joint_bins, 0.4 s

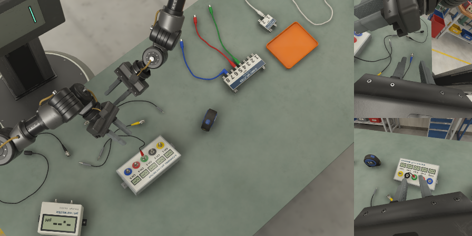R joints 70 -4 -67 96 -81 -68 128, 583 120 147, 75 34 -56, 50 -85 15, 30. L joints -62 130 31 123 2 20 82, 440 164 131, 1 -83 -56, -98 -12 16, 34. Torso joints 715. Camera 1001 -91 1748, -22 23 -95, 57 82 6

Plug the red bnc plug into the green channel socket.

done
